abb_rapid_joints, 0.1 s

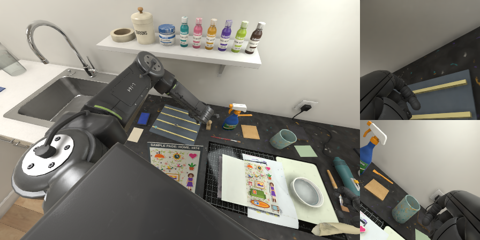R joints -50 52 41 130 70 -40 -9, 379 -380 234, 28 9 -96, 91 28 30, 22, tips 14 15 90, 14 63 92, 6 37 62, -8 34 55, -18 33 50. L joints 88 25 -131 94 49 -71 134, 534 180 99, 0 0 -100, -72 -70 0, 12, tips 14 -22 90, 15 -56 91, 5 -36 62, -8 -33 55, -18 -33 50. Torso joints 798. Base. Head 31 54. Camera 115 36 698, 49 30 -81, 52 -85 0
T_ROB_R: MoveAbsJ [-50.2,52.0,41.1,129.8,70.0,-39.6,-9.2], vmax, fine, tool0;
T_ROB_R: g_MoveTo 22.1;
T_ROB_R: Set_thumb [13.7,15.4,90.3];
T_ROB_R: Set_index [13.6,63.5,91.7];
T_ROB_R: Set_middle [5.6,36.6,61.9];
T_ROB_R: Set_ring [-8.3,33.8,55.3];
T_ROB_R: Set_little [-17.9,32.6,49.8];
T_ROB_L: MoveAbsJ [88.3,24.8,-130.8,93.7,49.4,-70.9,134.3], vmax, fine, tool0;
T_ROB_L: g_MoveTo 11.7;
T_ROB_L: Set_thumb [14.5,-22.1,90.4];
T_ROB_L: Set_index [14.6,-56.4,91.5];
T_ROB_L: Set_middle [5.3,-36.4,62.2];
T_ROB_L: Set_ring [-8.3,-33.4,55.2];
T_ROB_L: Set_little [-18.2,-32.9,50.2];
Set_torso [798.4];
Set_base [0.0,0.0,0.0];
Set_head [31.5,54.4];

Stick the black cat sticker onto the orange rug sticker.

T_ROB_R: MoveAbsJ [-50.3,52.0,41.6,130.0,70.2,-40.0,-9.0], vmax, fine, tool0;
T_ROB_R: g_MoveTo 22.5;
T_ROB_R: Set_thumb [13.7,15.2,90.3];
T_ROB_R: Set_index [13.7,63.1,91.8];
T_ROB_R: Set_middle [5.6,36.6,62.0];
T_ROB_R: Set_ring [-8.3,33.9,55.2];
T_ROB_R: Set_little [-17.8,32.6,49.8];
T_ROB_L: MoveAbsJ [87.7,38.8,-134.1,103.3,33.7,-64.0,128.3], vmax, fine, tool0;
T_ROB_L: g_MoveTo 12.2;
T_ROB_L: Set_thumb [14.5,-21.9,90.4];
T_ROB_L: Set_index [14.6,-55.9,91.5];
T_ROB_L: Set_middle [5.2,-36.2,61.9];
T_ROB_L: Set_ring [-8.3,-33.4,54.4];
T_ROB_L: Set_little [-18.0,-32.9,50.3];
Set_torso [795.9];
Set_head [31.4,54.4];
